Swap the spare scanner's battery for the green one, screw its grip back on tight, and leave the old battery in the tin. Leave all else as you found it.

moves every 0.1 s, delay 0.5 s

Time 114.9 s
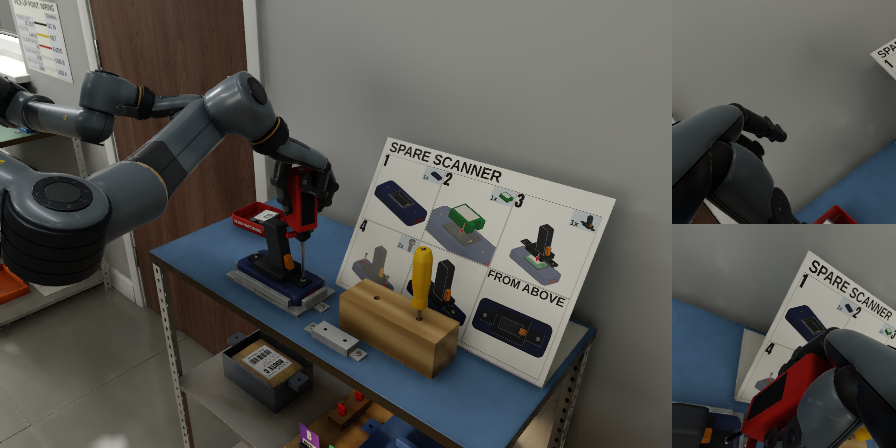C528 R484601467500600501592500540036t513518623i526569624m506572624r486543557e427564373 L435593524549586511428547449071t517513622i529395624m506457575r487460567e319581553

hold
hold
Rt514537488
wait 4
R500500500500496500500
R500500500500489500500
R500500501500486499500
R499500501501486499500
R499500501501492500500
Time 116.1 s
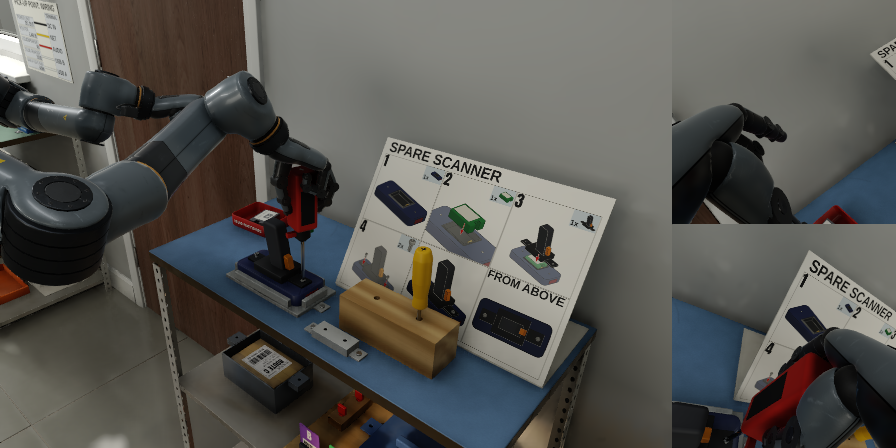C528 R484601467500600500592500540036t514518623i526569624m506572624r486543556e427564373 L435593524549586511428547449071t517513622i529395624m506457575r487460567e319581553

Rt505537488i498481494m500484493
hold
hold
Rt502537489m500485494
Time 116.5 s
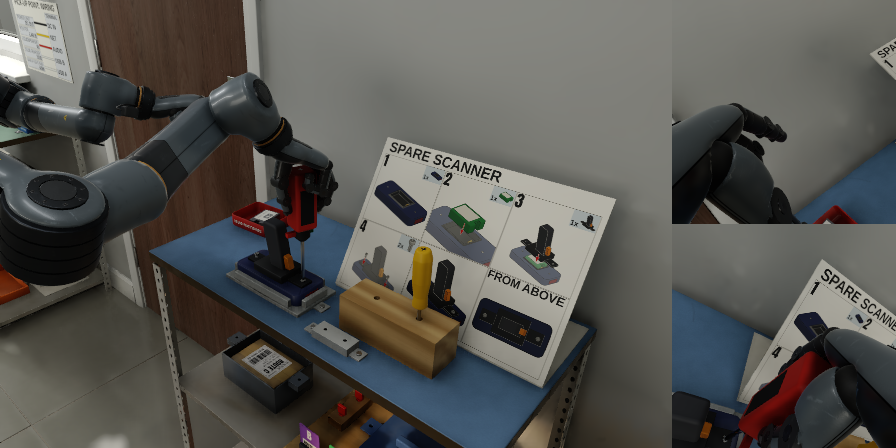C528 R484601467500600499585500553036t519518623i526570625m506570623r486543556e427563371 L435593524549586511428547449071t517513622i529395624m506457575r487460567e319581553

hold
R500500500500498500500
R500500500500495500500
R501499499500495500500t502537489
R500497499
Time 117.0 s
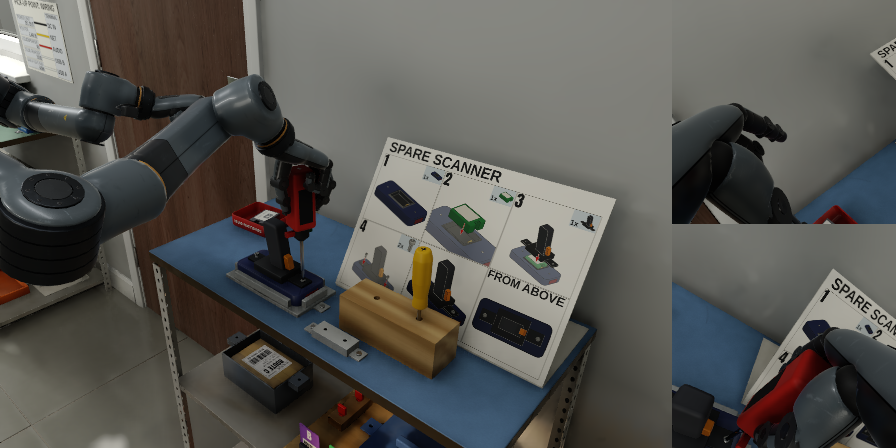C528 R484601467500600500580500560035t522518623i526570625m506569623r486543556e427562370 L435593524549586511428547449071t517513622i529395624m506457575r487460567e319581553

R500494500t501536488
R500491501500500499500
R500492501t500536488
hold
hold
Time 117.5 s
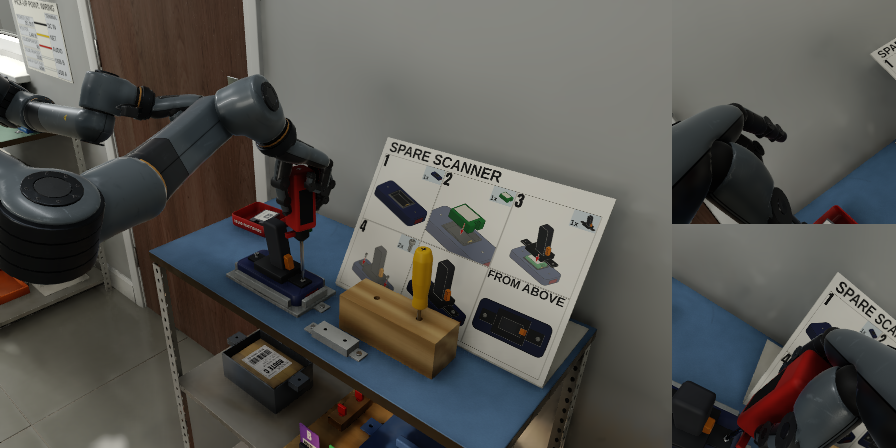C528 R484601467499600499577501564035t522518624i526571625m506569623r486543556e427562369 L435593524549586511428547449071t517513622i529395624m506457575r487460567e319581553

hold
hold
hold
R499498499t501536488m500483493
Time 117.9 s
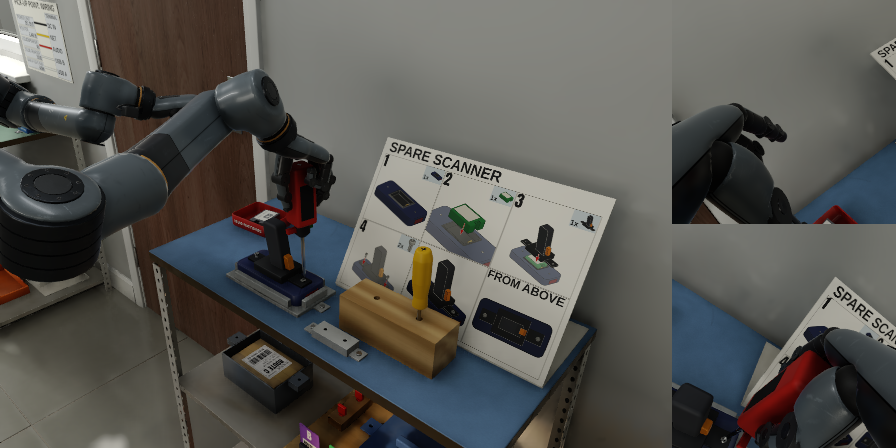C528 R484599467500600499577500564035t521518624i526571625m506569623r486543556e427561369 L435593524549586511428547449071t517513622i529395624m506457575r487460567e319581553

hold
hold
hold
hold
hold
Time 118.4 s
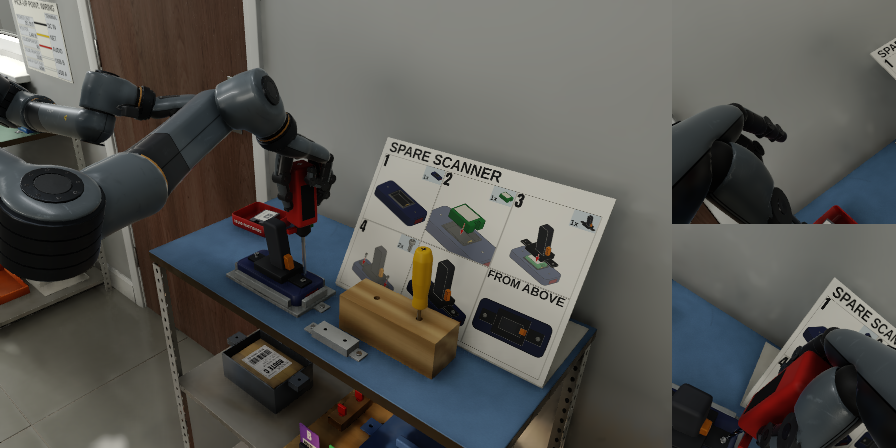C528 R484599467500600499577500564036t519518624i526571625m506570624r486543556e427561369 L436593524549586511428547449071t517513622i529395624m506457575r487460567e319581553

Rt501536488
hold
hold
hold
hold
